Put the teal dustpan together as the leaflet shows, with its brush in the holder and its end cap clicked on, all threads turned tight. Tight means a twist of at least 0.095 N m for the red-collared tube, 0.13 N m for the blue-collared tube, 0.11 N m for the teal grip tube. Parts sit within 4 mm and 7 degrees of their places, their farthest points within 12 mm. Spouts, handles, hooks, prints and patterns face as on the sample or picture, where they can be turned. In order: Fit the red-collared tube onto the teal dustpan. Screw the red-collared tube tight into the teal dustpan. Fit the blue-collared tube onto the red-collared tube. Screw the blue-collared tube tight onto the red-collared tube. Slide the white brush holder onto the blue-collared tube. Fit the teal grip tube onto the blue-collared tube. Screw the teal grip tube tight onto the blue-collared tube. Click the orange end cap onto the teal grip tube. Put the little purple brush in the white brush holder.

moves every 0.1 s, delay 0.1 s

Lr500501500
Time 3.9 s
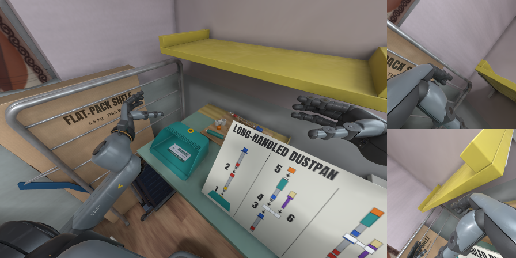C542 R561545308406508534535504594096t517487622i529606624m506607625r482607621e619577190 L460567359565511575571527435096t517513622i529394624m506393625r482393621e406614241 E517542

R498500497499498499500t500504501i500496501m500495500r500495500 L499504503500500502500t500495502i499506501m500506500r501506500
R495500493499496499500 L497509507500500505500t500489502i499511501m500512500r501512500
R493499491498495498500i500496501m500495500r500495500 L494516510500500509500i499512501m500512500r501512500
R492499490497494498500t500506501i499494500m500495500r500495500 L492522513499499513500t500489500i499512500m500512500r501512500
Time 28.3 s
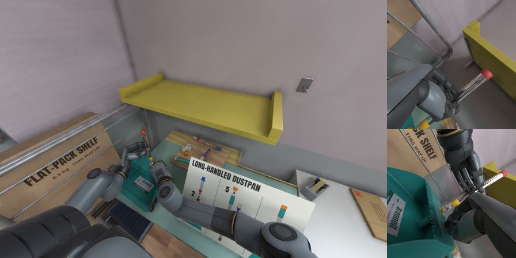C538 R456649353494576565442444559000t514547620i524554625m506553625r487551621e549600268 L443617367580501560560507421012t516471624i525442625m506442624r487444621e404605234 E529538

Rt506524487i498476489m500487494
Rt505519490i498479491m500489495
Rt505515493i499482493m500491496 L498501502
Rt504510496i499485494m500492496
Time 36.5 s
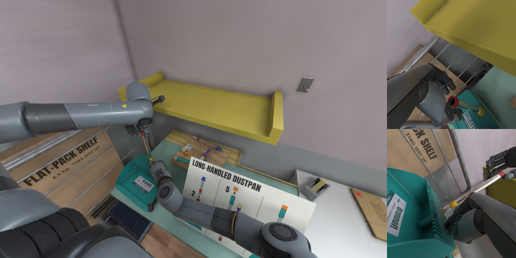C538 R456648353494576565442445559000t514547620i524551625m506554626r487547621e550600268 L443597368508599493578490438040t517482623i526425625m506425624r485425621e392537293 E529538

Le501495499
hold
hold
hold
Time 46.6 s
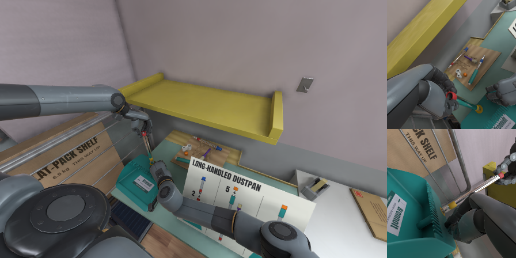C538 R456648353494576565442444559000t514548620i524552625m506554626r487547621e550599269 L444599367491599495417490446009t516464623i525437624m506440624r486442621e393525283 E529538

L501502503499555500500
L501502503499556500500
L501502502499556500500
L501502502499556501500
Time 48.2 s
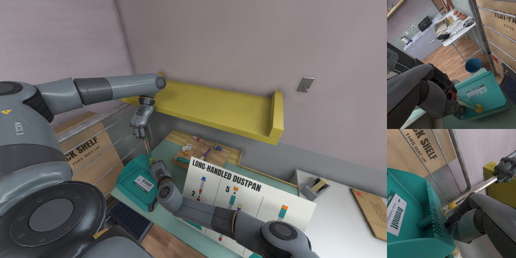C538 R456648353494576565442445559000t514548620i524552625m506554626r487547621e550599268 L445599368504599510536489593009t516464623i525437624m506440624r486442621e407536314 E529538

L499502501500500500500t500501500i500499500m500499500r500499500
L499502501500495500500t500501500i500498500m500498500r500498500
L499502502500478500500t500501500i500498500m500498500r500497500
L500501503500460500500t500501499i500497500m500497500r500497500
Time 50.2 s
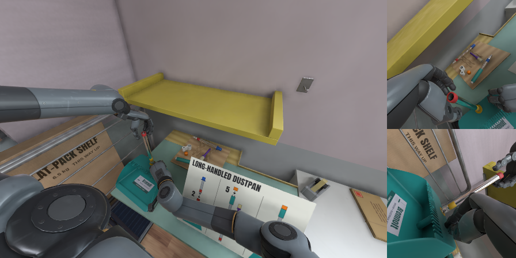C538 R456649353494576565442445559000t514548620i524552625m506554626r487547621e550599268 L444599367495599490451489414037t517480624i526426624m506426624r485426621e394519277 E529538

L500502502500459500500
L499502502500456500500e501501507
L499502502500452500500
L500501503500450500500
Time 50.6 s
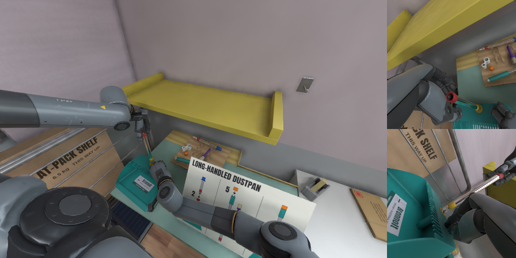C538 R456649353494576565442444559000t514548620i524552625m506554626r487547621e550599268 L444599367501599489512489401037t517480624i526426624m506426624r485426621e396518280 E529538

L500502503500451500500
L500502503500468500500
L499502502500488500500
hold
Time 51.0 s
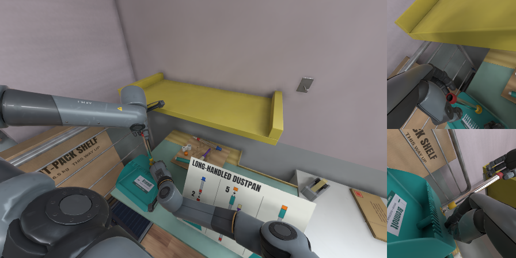C538 R456648353494576565442444559000t514548620i524552625m506554626r487547621e550599268 L445599367507599492563490423037t517480624i526426624m506426624r485426621e396523288 E529538

hold
hold
hold
L500502503499499500500t500494500i500504500m500505500r500504500
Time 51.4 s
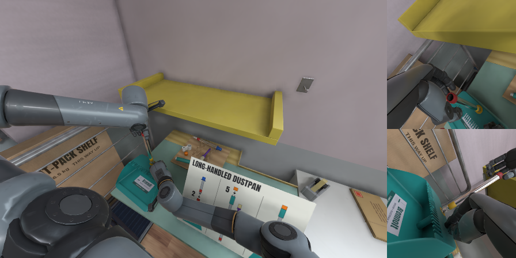C538 R456649353494576565442444559000t514548620i524552625m506554626r487547621e550599268 L444599367507599492563490423037t517480624i526426624m506426624r485426621e396523288 E529538

hold
Lt500495500i500504500m500505500r500504500
L499501503500501500500t500495500i500504500m500505500r500504500
Lt500496500i500504500m500505500r500504500
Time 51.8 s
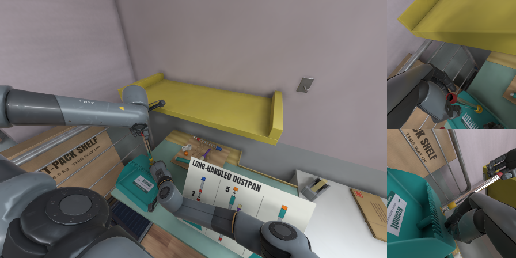C538 R456649353494576565442444559000t514548620i524552625m506554626r487547621e550599268 L445599367507599492564489424027t517474624i526430624m506432625r485430621e396523289 E529538

Lt500496500i500504500m500505500r500504500
Lt500495500i500504500m500505500r500504500
Lt500495500i500504500m500505500r500504500
Lt500500499i500504500m500505500r500504500
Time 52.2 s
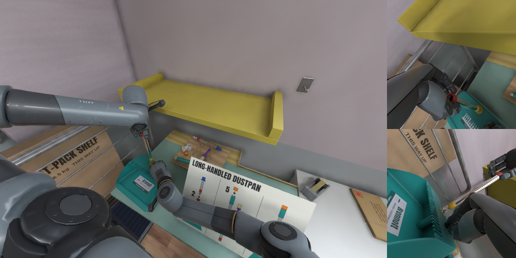C538 R456649353494576565442444559000t514548620i524552625m506554626r487547621e550599268 L445599367507599492563490423018t517470624i525435624m506437625r486435621e396523289 E529538

L499502502499503500500t500501499i500504500m500501500r500504500
L499502503499521500500t501490497i500503499m500502499r501506500
L500502502500540500500t503473491i499510496m500506497
L500502501500549499500t505462484i499517493m500510496
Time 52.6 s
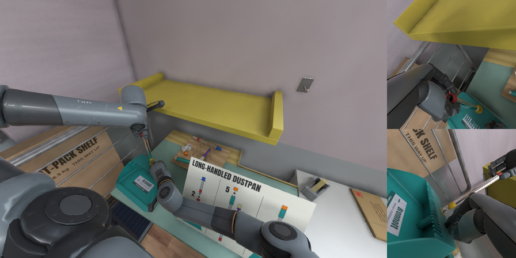C538 R456648353494576565442445559000t514548620i524552625m506554626r487547621e550599268 L444599367504599490545489412013t517469623i525438624m506440624r486441621e396519283 E529538

L499501502500550499500t505460480i498521491m500512495
L498501504500546499500i498522491m500513494
L498501505500542499500i498523490m500514493e496505494
L499501505500541499500e493511501
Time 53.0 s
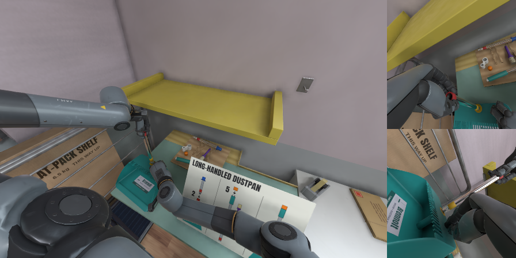C538 R456649353494576565442444559000t514548620i524552625m506554626r487547621e550599269 L445599367498599489484488402009t517465623i525438624m506439625r487443621e396516277 E529538

L499501505500540499500e492515507
R501511502 L499501504500541499500e493518512
L499501504499544500500e495519518
L500501504499547500500
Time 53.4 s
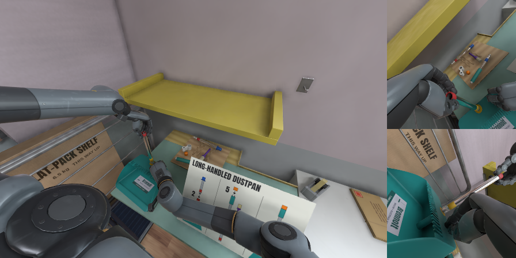C538 R456648353494576565442444559000t514548620i524552625m506554626r487547621e550599269 L444599367492599493425489435009t517464623i525438624m506439625r487443621e392524281 E529538

L500501504499549499500
L500501504499550499500
L501501504499551499500
L501501503499551500500
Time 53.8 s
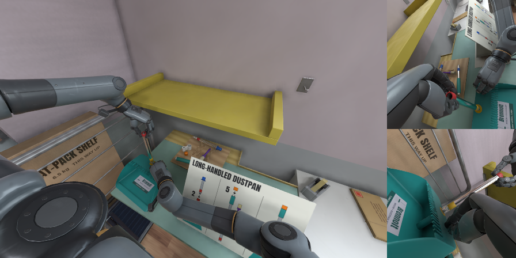C538 R456648353494576565442444559000t514548620i524552625m506554626r487547621e550599268 L444599367489599500401489503009t517464623i525438624m506439625r487443621e395530294 E529538

L501501503499551500500
L501501503499551500500
L501501502499551500500
L501501502499551500500t505464481
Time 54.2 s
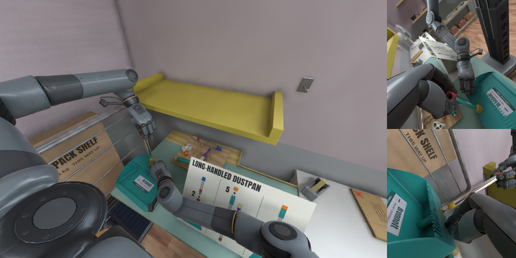C538 R456648353494576565442444559000t514548620i524552625m506554626r487547621e550599268 L444599368493599508430489571009t517464623i525438624m506439625r487443621e401534307 E529538

L501501502499551500500e516505521
L501501502499551501500
L501501501500551501500
L501501501500549500500
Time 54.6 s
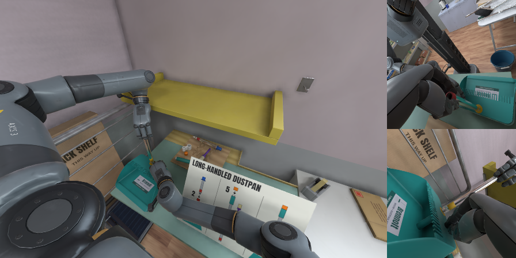C538 R456648353494576565442444559000t514548620i524552625m506554626r487547621e550599268 L444599368500599510498490599009t517464623i525438624m506439625r487443621e406536314 E529538

L500501501499532500500
L500501501499512501500
hold
hold
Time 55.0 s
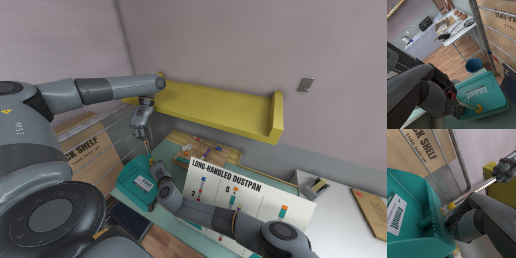C538 R456648353494576565442444559000t514548620i524552625m506554626r487547621e550599268 L444599368504599509535490593009t517464623i525438624m506439625r487443621e407536314 E529538

L500501501500501500500t502479492i499513496m500509497
Lt500498500i500501500m500501500
Lt500501500i500499500m500499500r500499500
L500501502499496501500t500501500i500499500m500498500r500498500
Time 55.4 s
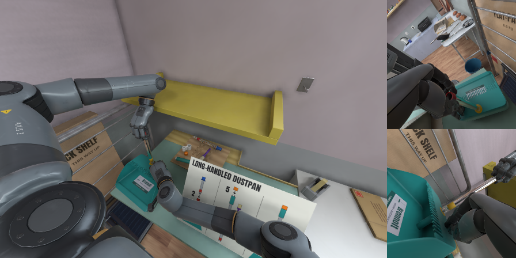C538 R456648353494576565442444559000t514548620i524552625m506554626r487547621e550599268 L444599368504599510536490593012t517466624i525437625m506439625r487443621e407536314 E529538

L500502502499477501500t500501499i500498499m500498499r500497500
L500501502500458500500t500501499i500498499m500497499r500497500
L499501502500450500500t500509500i501492500m500493500r499490500
L498501502500449500500t500515500i501488501m500489500r499486500
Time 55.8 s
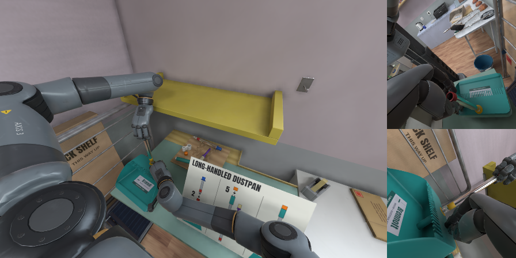C538 R456648353494576565442444559000t514548620i524552625m506554626r487547621e550599268 L444599368499599510495490599018t517469623i525434624m506436624r486440621e405536313 E529538

L499501502500448500500t500512500i501491500r499489500
L499501503500449500500t500505500i500497500r499493500
L499501503500449500500i500502500m500499500
L499501502500449500500
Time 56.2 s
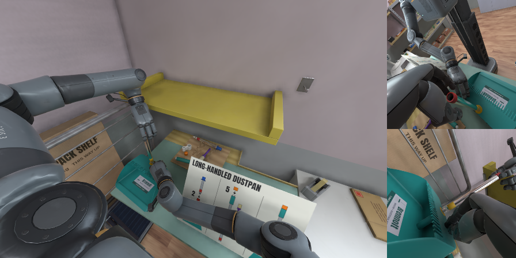C538 R456648353494576565442444559000t514548620i524552625m506554626r487547621e550599268 L444599368491599507427489567040t517481623i526424624m506426624r485427621e399533304 E529538

L498501502500448499500
L498501502500448499500
L499502502500449500500e487491465
L499502502500449501500
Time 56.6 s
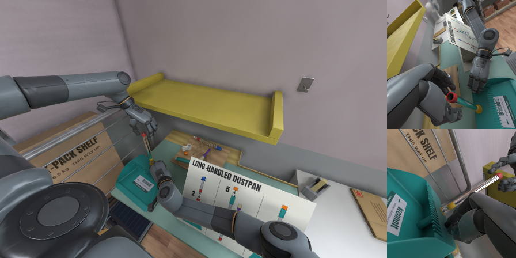C538 R456648353494576565442444559000t514548620i524552625m506554626r487547621e550599268 L444599367489599500401489505038t517481623i526426625m506426624r485426621e395529294 E529538

L499501502501450500500
L499502502501453500500
L500501503501456500500
L500502502500458500500
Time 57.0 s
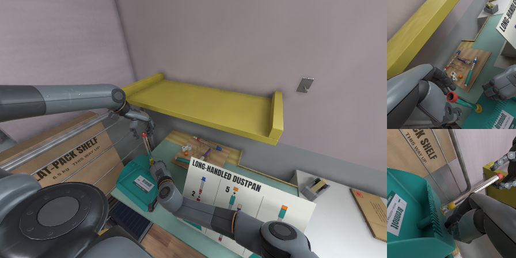C538 R456649353494576565442444559000t514548620i524552625m506554626r487547621e550599268 L444600367492599492429489430038t517481623i526426625m506426624r485426621e393523279 E529538

L500502502500459500500
L500502502500459500500
L500501502501458500500
L499501502500455500500e501504510
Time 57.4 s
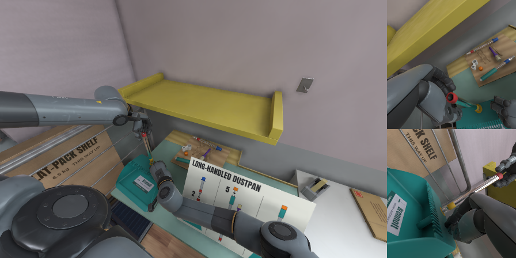C538 R456649353494576565442444559000t514548620i524552625m506554626r487547621e550599268 L444600367498599489484488402038t517481623i526426625m506426624r485426621e395518277 E529538

L499502503500451500500
L500502504500449501500
L500502503500449501500
L499501502500465500500
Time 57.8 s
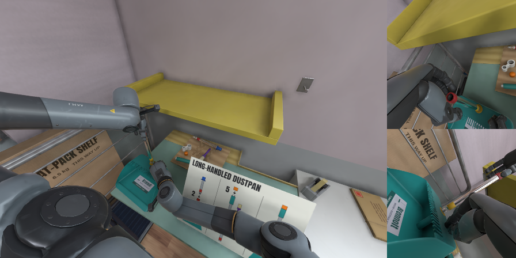C538 R456648353494576565442444559000t514548620i524552625m506554626r487547621e550599268 L445599367505599491554489416038t517481623i526426625m506426624r485426621e395524289 E529538

L499502502
hold
L499502502499500500500
hold
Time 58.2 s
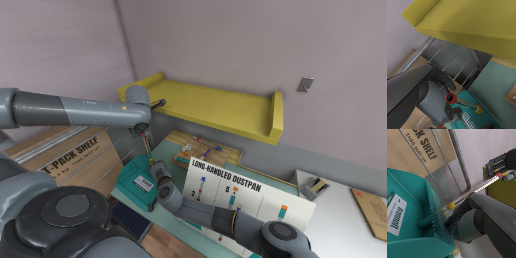C538 R456648353494576565442444559000t514548620i524552625m506554626r487547621e550599268 L444599367507599493570490430038t517481623i526426625m506426624r485426621e396525291 E529538

Lt500498500i500501500m500501500r500501500
L500501502500499500500t500495500i500505500m500505500r500505500
L500501502500498500500
Lt500496500i500505500m500505500r500504500
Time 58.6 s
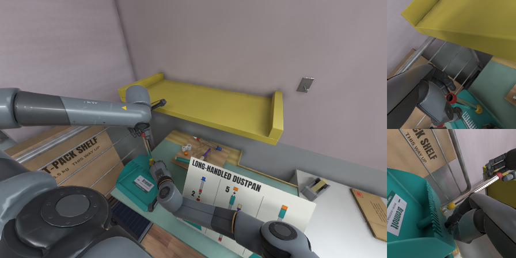C538 R456648353494576565442444559000t514548620i524552625m506554626r487547621e550599268 L445599367507599493571490431032t517478623i526429625m506429624r485429621e395526291 E529538

L499501502500501500500t500497500i500505500m500505500r500504500
Lt500497500i500505500m500505500r500504500
L499502502t500497500i500505500m500505500r500504500
Lt500496500i500505500m500505500r500504500
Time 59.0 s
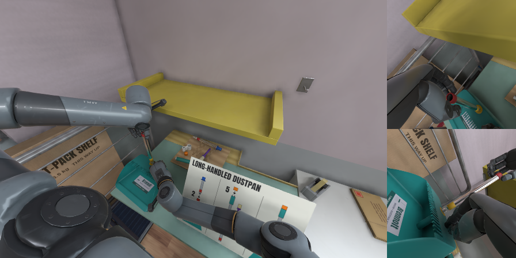C538 R456648353494576565442444559000t514548620i524552625m506554626r487547621e550599268 L445599367507599493571490430022t517474623i525435625m506435624r486434621e395525291 E529538

L499502503t500496500i500505500m500505500r500504500
Lt500496500i500500499m500505500r500504500
L500502502499502500500t500496500i500499500m500499500r500504500
L500502502499518500500t501489497i499508498m500503498r501507500
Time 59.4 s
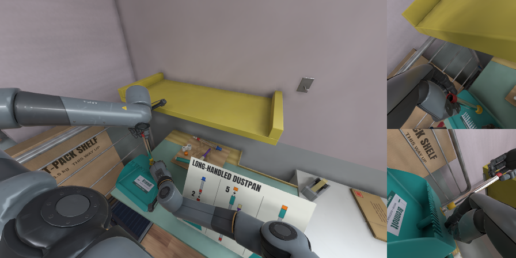C538 R456648353494576565442444559000t514548620i524552625m506554626r487547621e550599268 L445599367507599493571490430015t517470624i525438624m506439625r486438621e395525291 E529538

L499502502500537499500t502477491i499517495m500508496
L499502502500547499500t503471487i498520492m500511495
L499501502500550500500t504469485i498520491m500512495
L498501503500548500500t505467483i498522490m500513494e498494480
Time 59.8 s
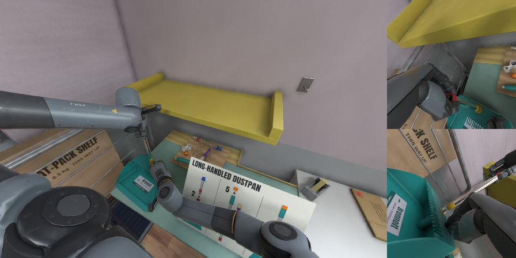C538 R456648353494576565442444559000t514548620i524552625m506554626r487547621e550599268 L445600367502599489523489403011t516467622i525440624m506439624r487445621e395519280 E529538

L498500503500544499500t506465483i498523490m500514494
L497500503500542499500
L497500503500541499500
L498500504500540499500
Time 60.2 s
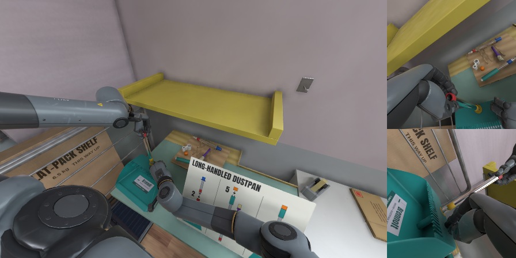C538 R456648353494576565442444559000t514548620i524552625m506554626r487547621e550599268 L444600367495599490458489410010t516466622i525440624m506439624r487445621e394520277 E529538

L498501504499541500500
L498501504499543500500
L499500504499546499500
L499500504499549499500
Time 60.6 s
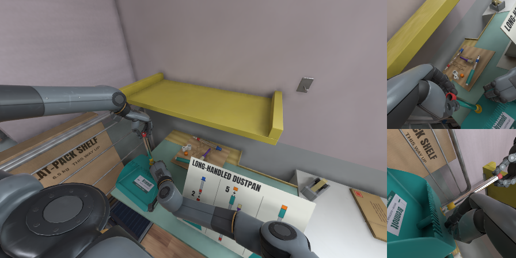C538 R456649353494576565442444559000t514548620i524552625m506554626r487547621e550599268 L444600367490599495413489452010t518466623i525439625m506439624r487445621e393526285 E529538

L499500504500538499500
L500500503499518500500
L500500503499505500500t500467483i498525488m500511495
hold
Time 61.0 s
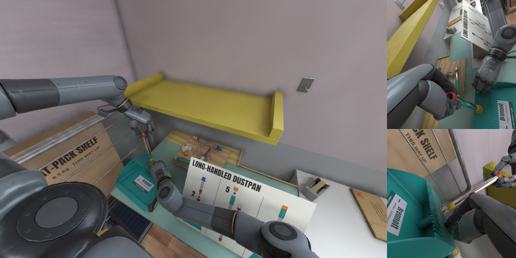C538 R456648353494576565442444559000t514548620i524552625m506554626r487547621e550599268 L444600367489599499401489493009t521466623i525439625m506442624r487445621e394528291 E529538

L500500502
Lt499468484i498524489m500510495
L500500502499499500500t499484494i499512496m500505498
L500500502499497500500t500501500i500500501m500499500
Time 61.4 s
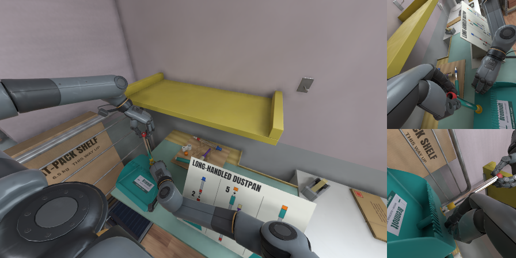C538 R456648353494576565442444559000t514548620i524552625m506554626r487547621e550599268 L444600367490599499401489492009t521466622i525438625m506441624r487445621e394528291 E529538

R501509502 L500500502500497500500i500499500r500499500
R501507501 L500500502500497500500t500501500i500499499m500498500r500498500
R500499500 L499494503t499501500i500499499m500498500r500497500
R499489499500499500500 L499485503t499502500i500498500m500496500r500496500
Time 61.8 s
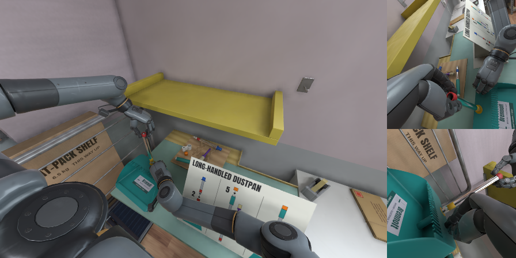C538 R456648352494576564442445560000t514546621i524551625m506553626r487547621e551599268 L444599367490599498401489488015t522469623i525435625m506439624r487443621e394528289 E529538

R502479492501498501500 L502477497500500501500t497509500i501493499m500490500r499487500
R508472483501497503500t503502500i500497498m500497498r500504500 L506472486501499503500t496512500i501490499m500489500
R514473473501496504500t503503499i500497498m500497498e537495500 L514485478502498504500t497509500i501493499r499489500
R520478467501495505500t503504499e542496496 L524510474502498505500t498504500i500498500r499494500
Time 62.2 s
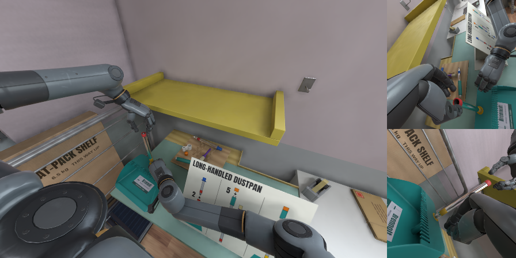C538 R459638345488575565441442557000t514544622i524550625m506552625r487550621e562597268 L447590363486599500402486486035t518479623i526426624m506428624r485430621e393526284 E529538

R523484465500494505500t503505499i500496498m500496498e544499490 L529530479503498506500
R525488465500494505500t504507498i500495497e543500485 L529538487503498505500
R525491465500494504500e542499482 L528541494503499503500
R526493464499494504500t503499500i500499499m500498498e540498479 L528542499503500502500
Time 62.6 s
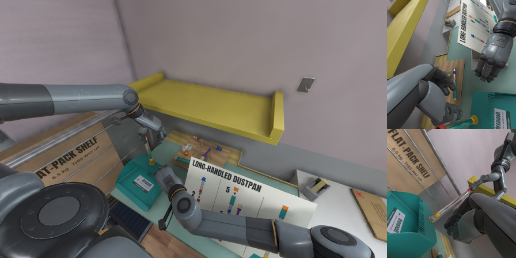C538 R469631329477574563441438551000t514544622i524549624m506552626r487551621e581597262 L459605356479598503404480483037t517480623i526427625m506427624r485427621e394526286 E529538

R528494463499494504500t502497501i500501500m500498499e540497476 L528541502504500500500
R529495464499495504500t502498500e538496473 L528540505505500499500
R530496466499495503500e537494471 L528540508505500498500
R531497467499496502500e535492469 L528540511505500496500
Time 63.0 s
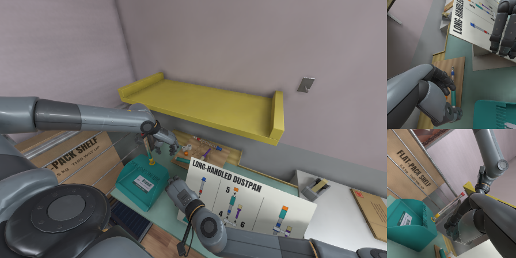C538 R482628314468573560440435547000t514542621i524549624m506552625r487551621e597595251 L471622358479597509403481482037t517480623i526427625m506427624r485427621e397533299 E529538

R530498469498496502500t501499500i500502500m500499499 L528538514505500495500
R527498471498496501500 L528537516505499495500
R522498476t501499500 L528535519506498494500
R516499483498499500500e515491482 L528533522506497492500e516529524
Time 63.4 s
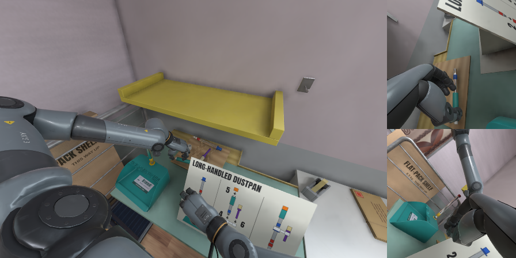C538 R493627301464574557440435546000t514542621i524549624m506552625r487551621e609591237 L484638365487598515403490479036t517480623i526427625m506427624r485427621e402545311 E529538

R509500490t501499500i500503500e509493491 L528530527505496491500e517531521
R503501497499499500500t501498500e503497496 L527527531505495490500
R500501500e500500499 L526524534504492490500
L526521537504490489500
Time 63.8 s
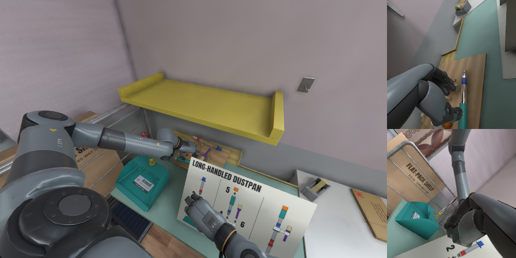C538 R496627299464575556439436547000t514541621i524549624m506552625r487551621e612590234 L498650377500598520404506471036t517480623i526427625m506427624r485427621e410560319 E529538

Ri500504501 L526517538503488489500
L525513539502485490500
L525509541501483491500
L524506540500482493500
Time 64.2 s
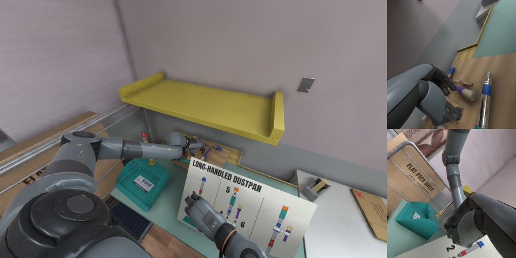C538 R496627299464575556439436547000t514541621i524549624m506552625r487551621e612590235 L510655394510597523414520453036t517480623i526427625m506427624r485427621e420579321 E529538

L522502540498482495500
Rt500499500m500498499 L520499540496482496500
L519495539496483496500
L516494537495483497500
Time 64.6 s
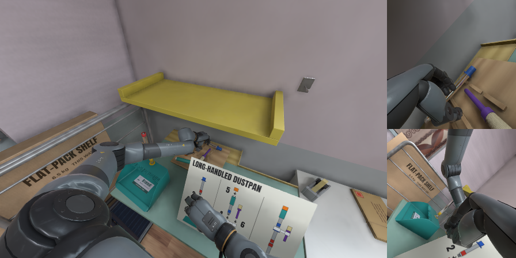C538 R496627299464575556439436547000t514540621i524549624m506551625r487551621e612590235 L520655410512597520431523432036t517480623i526427625m506427624r485427621e435589324 E529538

L511494532495486497500
L507495524497489498500
L503497514498493500500
Rt501500501 L501498506
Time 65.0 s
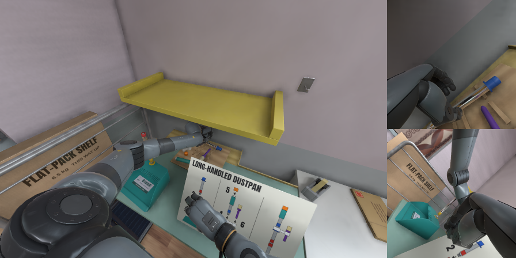C538 R496627299464575556439436547000t514540621i524549624m506551625r487551621e612590234 L524653420512598516444520420036t517480623i526427625m506427624r485427621e448589327 E529538

hold
hold
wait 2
L500500499
L500499498
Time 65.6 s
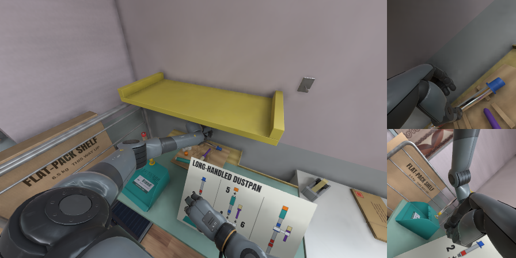C538 R496627299464575556439436547000t514540621i524549624m506551625r487551621e612590234 L524653421511598516444520420036t517480623i526427625m506427624r485427621e448589327 E529538

hold
hold
L500500500
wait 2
L503505499501500499500
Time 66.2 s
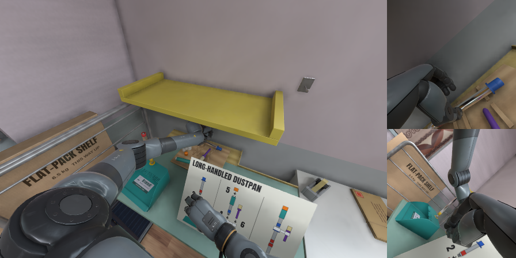C538 R496627299464575556439436547000t514540621i524549624m506551625r487551621e612590234 L524653420511598516444520420036t517480623i526427625m506427624r485427621e448589327 E529538

L507512498
L507517498
L504518499
L502517499
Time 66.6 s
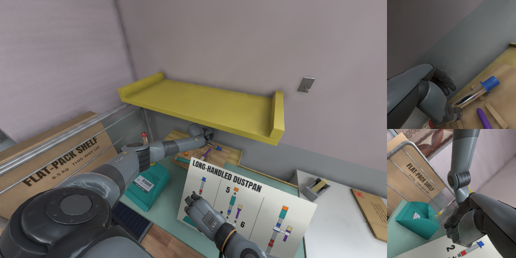C538 R496627299464575556439436547000t514540621i524549624m506551625r487551621e612590234 L526659420512598517444521420036t517480623i526427625m506427624r485427621e452592326 E529538

L500515500
L499509500
hold
L500500500
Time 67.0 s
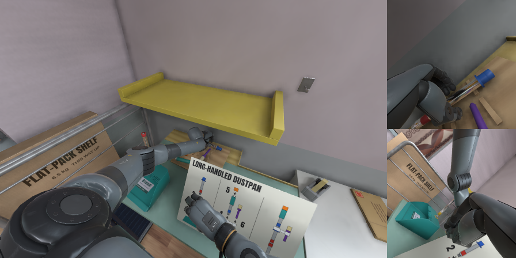C538 R496627299464575556439436547000t514540621i524549624m506551625r487551621e612590234 L526664420512598517444521420036t517480623i526427625m506427624r485427621e455594325 E529538

hold
Lt500499500i500501500m500501500r500501500
L500500500500501500500t500496500i500505500m500504500r500505500
L500500500500502500500
Lt500496500i500505500m500504500r500505500
L500500500500499500500i500505500m500504500r500505500
